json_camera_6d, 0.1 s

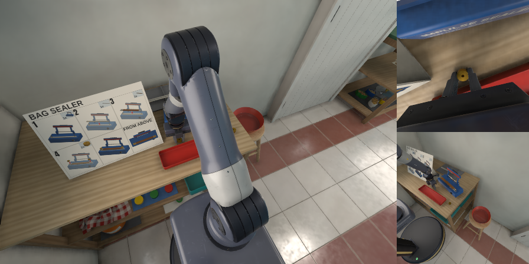R -93 36 847, 0 58 82, 97 -21 15, 25. Base. Head -22 54. Camera 724, 0 -58 -81
{"arm": {"position": [-0.093, 0.036, 0.847], "rotation": [-0.254, -0.791, 0.556, 0.967, -0.205, 0.149], "gripper": 0.025}, "base": [0.000, 0.000, 0.000], "head": [-0.379, 0.949]}

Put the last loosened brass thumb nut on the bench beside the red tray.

{"arm": {"position": [-0.092, 0.038, 0.848], "rotation": [-0.254, -0.791, 0.557, 0.967, -0.205, 0.149], "gripper": 0.042}, "base": [0.000, 0.000, 0.000], "head": [-0.379, 0.949]}
